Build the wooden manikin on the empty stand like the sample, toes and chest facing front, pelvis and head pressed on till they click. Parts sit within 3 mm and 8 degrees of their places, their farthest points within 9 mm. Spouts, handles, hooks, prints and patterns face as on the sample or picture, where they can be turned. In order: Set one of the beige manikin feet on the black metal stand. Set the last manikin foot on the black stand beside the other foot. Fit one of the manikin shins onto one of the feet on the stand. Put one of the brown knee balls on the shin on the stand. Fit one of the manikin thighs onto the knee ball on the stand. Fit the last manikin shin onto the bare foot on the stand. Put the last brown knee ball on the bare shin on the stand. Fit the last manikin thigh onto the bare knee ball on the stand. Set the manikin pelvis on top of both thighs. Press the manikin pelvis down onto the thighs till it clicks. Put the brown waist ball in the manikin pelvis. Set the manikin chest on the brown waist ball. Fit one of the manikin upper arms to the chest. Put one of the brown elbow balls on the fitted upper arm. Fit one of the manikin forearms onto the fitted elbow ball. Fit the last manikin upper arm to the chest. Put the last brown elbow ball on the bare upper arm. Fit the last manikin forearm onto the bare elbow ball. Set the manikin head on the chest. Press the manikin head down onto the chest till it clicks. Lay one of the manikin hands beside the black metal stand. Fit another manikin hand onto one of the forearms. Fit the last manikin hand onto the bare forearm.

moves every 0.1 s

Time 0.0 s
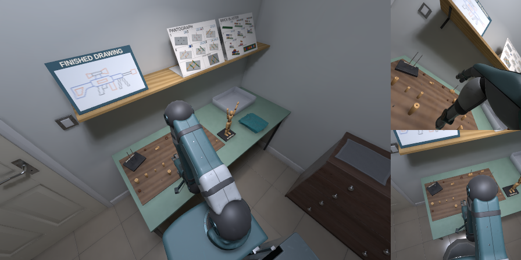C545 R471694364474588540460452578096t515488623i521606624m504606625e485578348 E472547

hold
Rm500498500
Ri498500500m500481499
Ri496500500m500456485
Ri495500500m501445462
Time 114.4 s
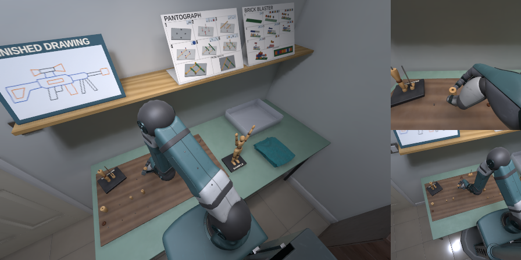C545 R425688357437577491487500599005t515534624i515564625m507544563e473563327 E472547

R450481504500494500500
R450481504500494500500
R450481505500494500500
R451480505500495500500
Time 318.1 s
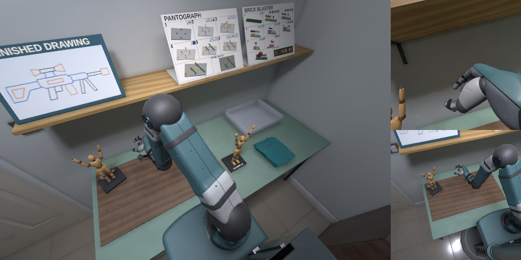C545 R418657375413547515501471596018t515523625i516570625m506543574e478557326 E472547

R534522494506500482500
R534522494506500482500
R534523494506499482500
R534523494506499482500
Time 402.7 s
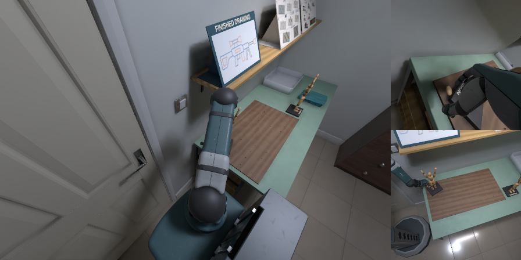C547 R531719410498600498525502597035t515514624i515585625m506544574e525580363 E454549

R500500502501502501500t500509500i500488500
R500500502t500499500i500495500
R501501502500501501500t500501500i500496500m500500498
R501501502500501501500t500502500i500495500m500499500
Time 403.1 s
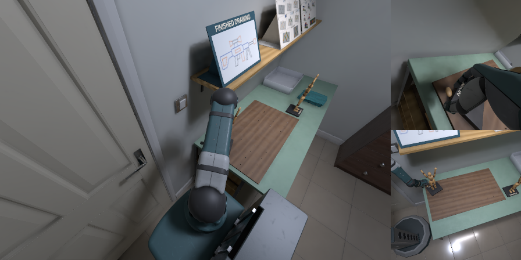C547 R531719411496600499527502596026t515519624i515576625m506544574e525581363 E454549

R500500501500502501500m500500501
R500500502t500501500i500498500m500500501
R500500502500501501500t500504499i500496499m500500498
R500501502500501501500t500502500i500497500m500500499
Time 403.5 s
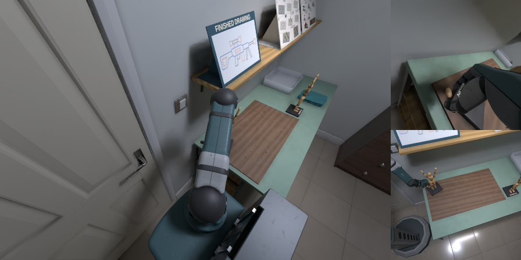C547 R531719412495600499529502596020t515522624i515571625m506543574e525581363 E454549

R501501502501502501500t500503499i500496499m500500498
R501501502t500499500i500501500m500500502
R500500502500501501500
R500500502500501501500
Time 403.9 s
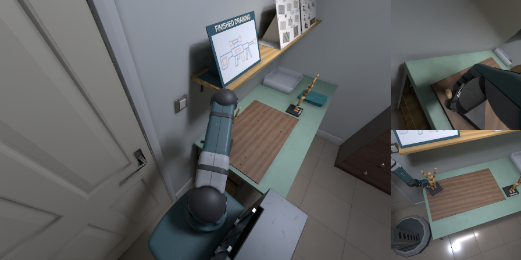C547 R532720413493600500531502595018t516524624i515570625m506543574e525581364 E454549

R500501502500502501500
R500501502
R500501502500501501500
R500501501500501501500
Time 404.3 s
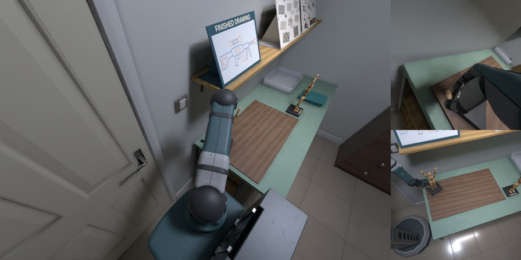C547 R532720414492600500533502595019t515523624i515570625m506543575e525582364 E454549

R501501501501502501500
R501500502
R500500502500501501500
R500501502500501501500
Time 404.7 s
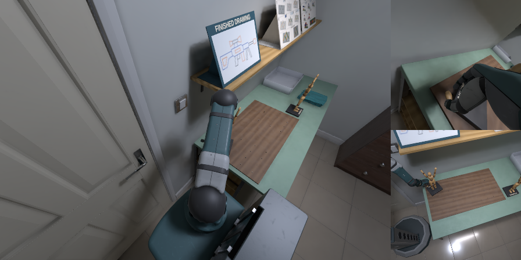C547 R532720414491600501534502594019t515523624i515570625m506543575e525582364 E454549

R500501502500501501500
R501500502500502501500
R500500502
R500501502501501501500
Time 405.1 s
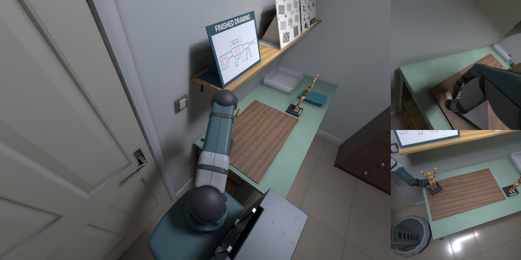C547 R532721415489599501536503593019t515523624i515570625m506543575e525583364 E454549

R500501501501501501500
R501500501500501501500
hold
R500500500
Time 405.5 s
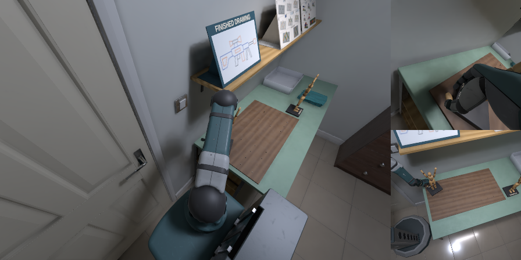C547 R532721416488599502538503593019t515523624i515570625m506543575e525583364 E454549

hold
hold
R501503500
R501507499
R501510499500500500500
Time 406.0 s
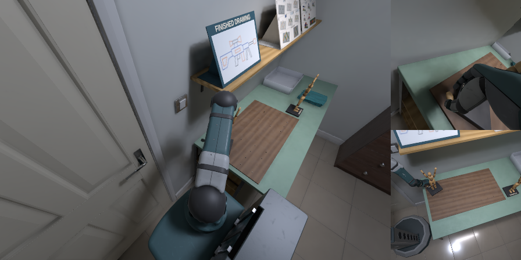C547 R532723415488599502538503593019t515523624i515570625m506543575e526585365 E454549

R501510499
R501508500
R501507500
hold
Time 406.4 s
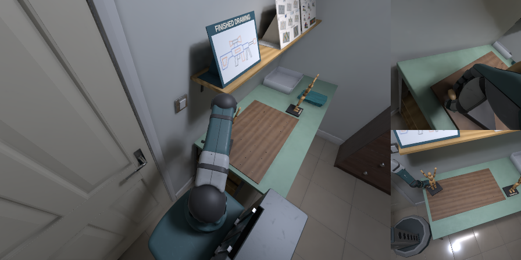C547 R532726415488599501538503593019t515523624i515570625m506543575e526588366 E454549

R500502500
R500500500
hold
Rt500504500i500497500
hold
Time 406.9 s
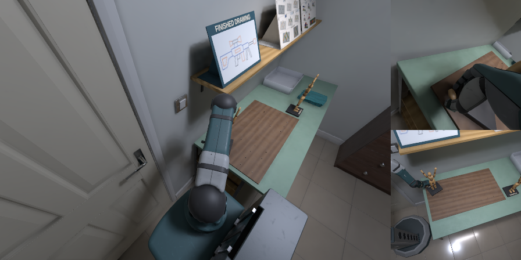C547 R532727415488599502538503593016t516525624i515569625m506543575e526588366 E454549

Ri500496500
R500500499t500503500i500496500
Rt500503500
R500500500i500496500
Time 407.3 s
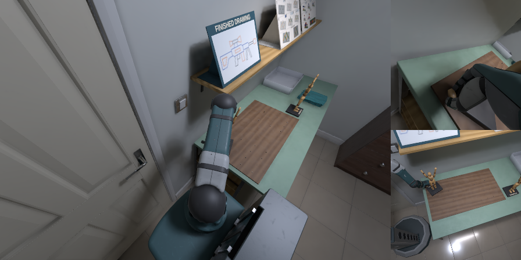C547 R532727415488599502538503593010t516529624i516565625m506543575e526588366 E454549

Rt500503500i500496500
Rt499503500i500496500
Rt499503500i500496500
Rt500499500i500499500
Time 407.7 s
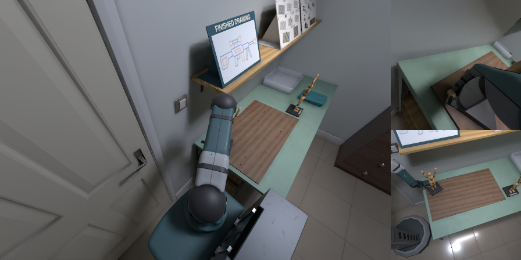C547 R532727415488599502538503593007t515530624i515562626m506543575e526588366 E454549

Rt500502499i500497499m500500498
Rm500500497
Rt500504499i500497499m500500497
Rt500503500m500500497
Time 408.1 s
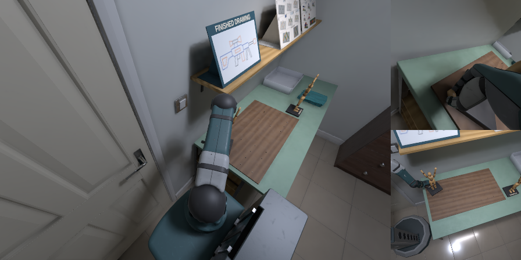C547 R532727415488599502538503593005t515531624i516560625m507543572e526588366 E454549

Rm500500497
Rm500500497
hold
Rt500503499
hold
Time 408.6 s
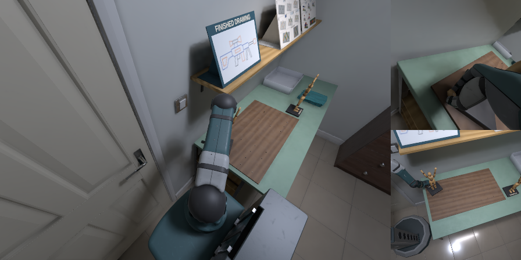C547 R532727415488599502538503593005t515531624i516560625m507544569e526588366 E454549

hold
R499500501500497498500
R499500502499494496500
R498500502498492495500i500498500
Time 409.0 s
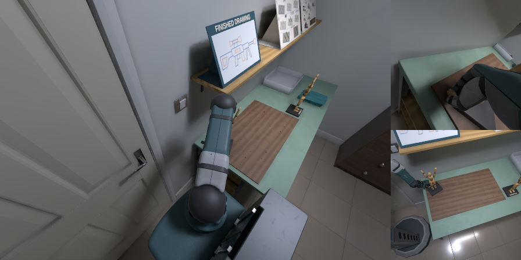C547 R532727416491600501534502594004t515532624i516559625m507544569e526588366 E454549

R497500502498491494500
R496500503498489493500
R496500503498487492500
R495500503498486491500i500498499
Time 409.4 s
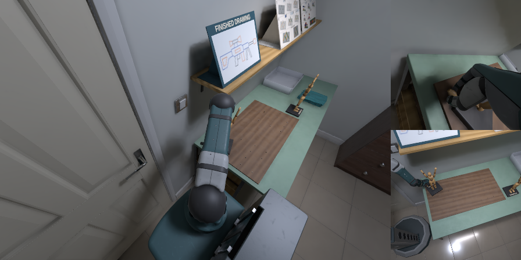C547 R532727416500600497521503598003t515533624i516559625m507543568e524588366 E454549

R495500503499486491500
R495500503500486491500t500502500
R496500503500487492500
R496500503500489493500i500499500
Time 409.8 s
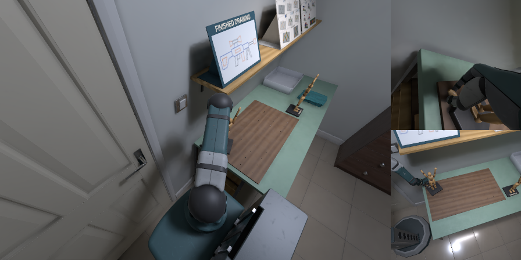C547 R530727418515599498498502600003t515533624i516558625m507543568e522589367 E454549

R497500502500490494500
R498500501500494496500
Ri500498500
hold
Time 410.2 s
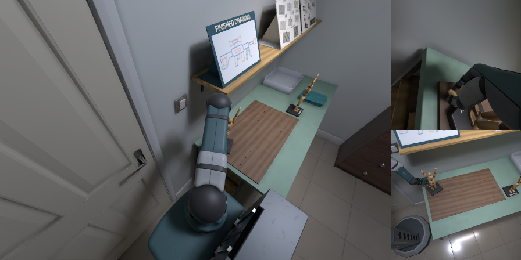C547 R530727418521598500489503599003t515533624i516558625m507543568e521589367 E454549

Rt500503499
Rt501505499i501496499
Rt501509498i501492498m500501498
Rt501509498i501491497m500500497
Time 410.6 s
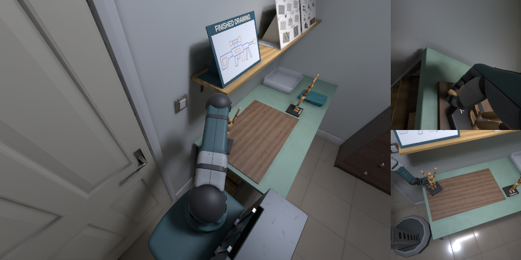C547 R530726418521598500489503599002t515534624i516558625m507543568e521589367 E454549

Rt501509498i501490497m500500497
Rt501509497m500500497
Rt501510497i502490497
Rm500501498
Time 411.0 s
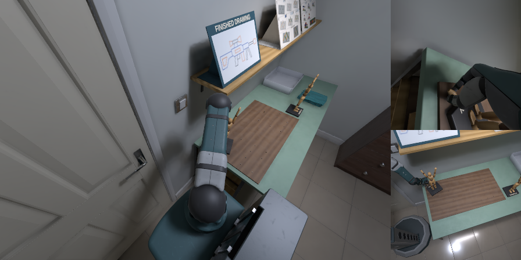C547 R530726419521598500489503599001t515535624i516557625m507544564e521589367 E454549

hold
hold
hold
R499499500
R499497500
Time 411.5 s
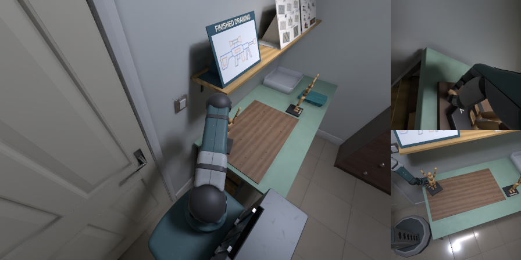C547 R529726418521598499489503599001t515535624i516557625m507545563e521589367 E454549

R500495500
R500493500
R500493500
R500494500
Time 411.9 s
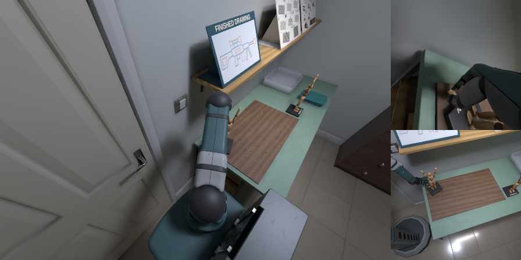C547 R529724418521598500489503599001t515534624i517557625m507545563e521586366 E454549

R500496500
hold
hold
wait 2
R500499500e500500498
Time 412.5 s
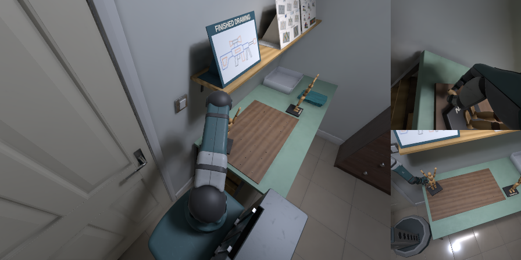C547 R529723418521598499489503599001t515534624i517557625m507545563e521585366 E454549

Re500500497
Re499501496
Re499501494
Re499502493
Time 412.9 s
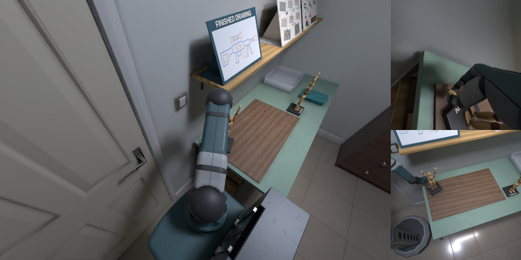C547 R529718418521598500489503599001t515534624i517557625m507545563e521581364 E454549

Re499502492
Re499502492
Re499503492
Rt502510497e499502493
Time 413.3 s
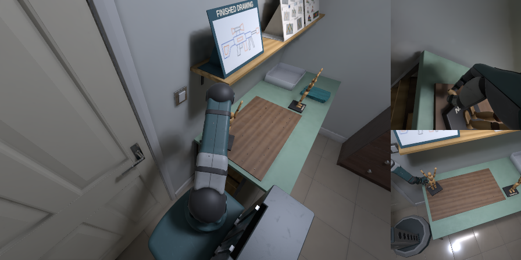C547 R529710418521598500489503599001t515534624i517557625m507545563e520575361 E454549

Re499503494
R501501500
Re500502498
R500500500
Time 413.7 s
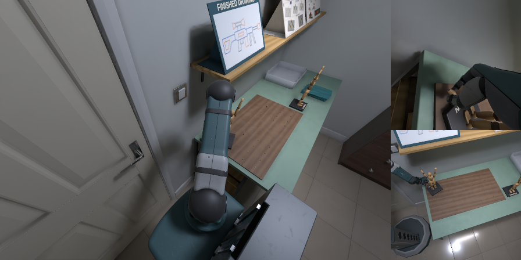C547 R530706418521598500489503599001t516534624i517557625m507545563e520570359 E454549

hold
hold
R500501500
hold
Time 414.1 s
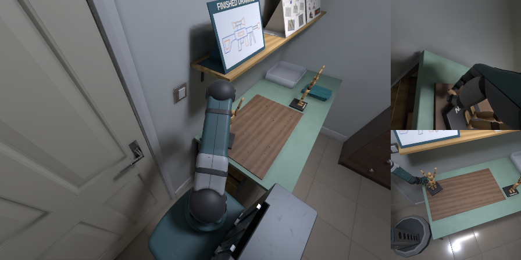C547 R529705418521598499489503599001t516534624i517557625m507545563e520570359 E454549

R500495500
R500484500
R499474499501498498500
R499466498502495496500
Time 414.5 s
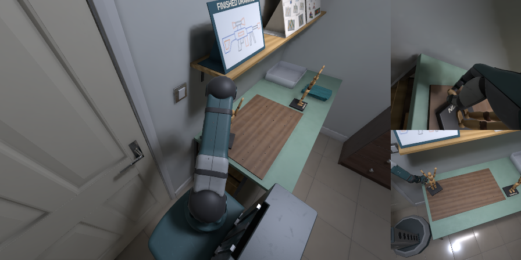C547 R529697418523597501487502599001t516534624i517557625m507545563e519565356 E454549

R498463497502493495500
R498462496503492494500
R498462496503492493500
R498461496503492493500
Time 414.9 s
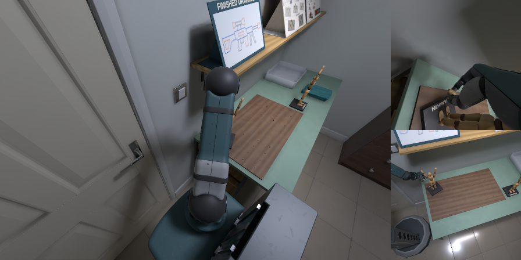C547 R529681417531595508476499597001t516534624i517557625m507545563e517553346 E454549

R498461496503492493500
R498462496503492493500
R498462496503492493500
R497462496503492493500
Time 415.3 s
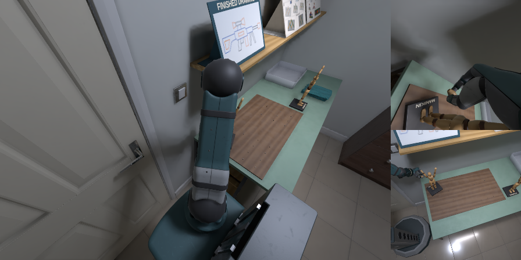C547 R528664415539590517464498593001t516534624i517557625m507545563e514543334 E454549

R497462496503492492500
R498462496503492492500
R499462496503493492500
R499462496503493493500
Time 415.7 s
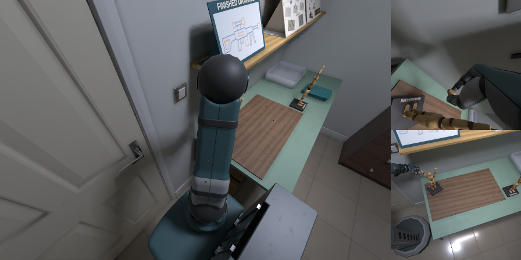C547 R527648414547584526454498589001t516534624i517557625m507545563e512536321 E454549

R499462496503493492500
R501462496503493492500
R504463496503494492500
R507463497503495492500
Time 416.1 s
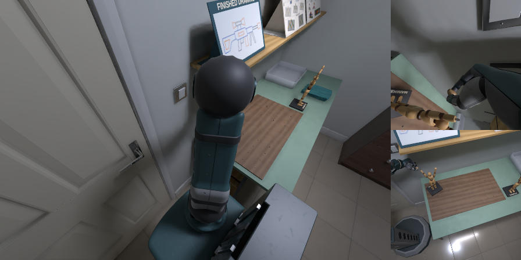C547 R528631413554577535445500584001t516534624i517557625m507545563e510531307 E454549

R509467498504496492500
R509473498503497493500
R507482499502498496500
R504491500
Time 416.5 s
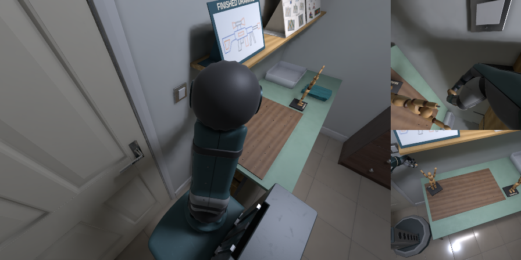C547 R531621412559570540442502582001t516534624i517557625m507545563e509529299 E454549

R501498500500500500500
R500500500500500500500
hold
R501500501501499498500
R502501503504498496500
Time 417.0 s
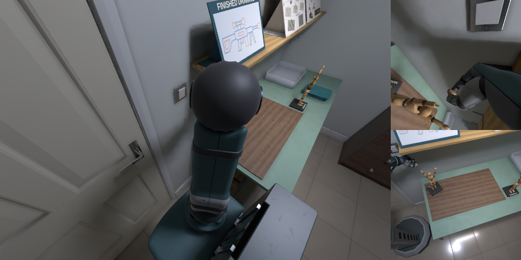C547 R532620412559570541442502581001t516534624i517557625m507545563e509529298 E454549

R503501505506497494500
R504501506508496492500
R504501506509496491500
R504501506509496490500
